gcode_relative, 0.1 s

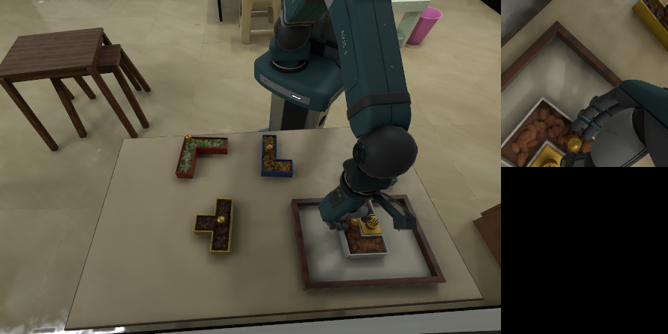R 450 443 845, -39 45 -80, 49 -63 -60, 29, tips 15 21 125, 25 66 126, 6 65 125. Base. Camera 737 400 1346, -42 -36 -83, -64 77 -1

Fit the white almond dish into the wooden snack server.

G91 G1 X0.1 Y-0.5 Z4.9 A0.0 B0.0 C0.0 S30.2
M100 (thumb) 0.0 0.9 -0.1
M100 (index) -1.2 -1.8 -0.2
